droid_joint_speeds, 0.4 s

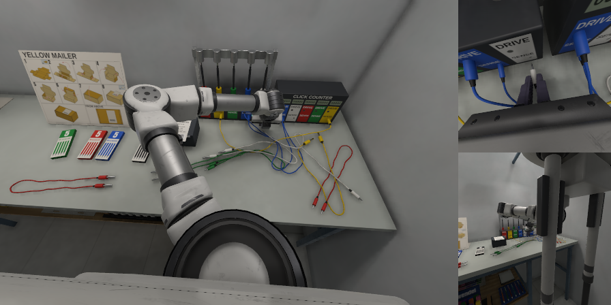R joints -40 98 104 110 117 65 101, 808 -110 38, 50 -1 -87, -1 -100 1, 9. Torso joints 603. Base. Head 4 54. Camera 243 5 585, 59 4 -81, 6 -100 0

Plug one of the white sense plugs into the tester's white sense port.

[0.04, 0.00, 0.00, -0.10, -0.04, -0.02, 0.06, 1.00, 0.000, 0.000, 0.000, 0.000, 0.00, 0.00]
